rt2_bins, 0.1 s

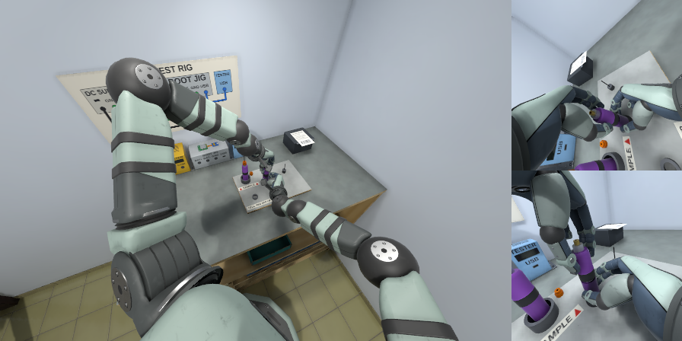R 512 316 43, 10 86 -50, 99 -12 0, 17, tips 14 24 104, 21 54 105, 6 55 105, -8 36 47. L 512 320 102, -1 0 -100, -100 -2 1, 27, tips 12 -19 104, 20 -58 105, 5 -59 105, -9 -34 55. Base. Head 39 47. Camera 115 53 611, 53 42 -74, 63 -78 0

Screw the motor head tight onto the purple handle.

0 128 128 128 128 128 128 248 128 128 128 128 128 128 128 128 128 128 128 128 128 128 128 129 128 165 172 128 128 128 128 129 128 128 129 128 128 128 128 128 128 128 128 128
